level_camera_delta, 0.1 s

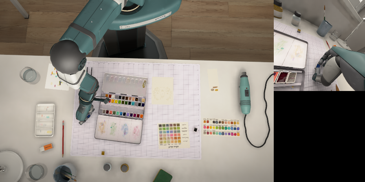R -233 1266 115, 8 99 -7, -59 -1 -80, 7, tips 18 30 107, 18 60 108, 6 43 74. Camera 2021, 0 98 19, 100 0 0

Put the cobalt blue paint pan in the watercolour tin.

R500500500500500500498t500502499i500498499m500500499
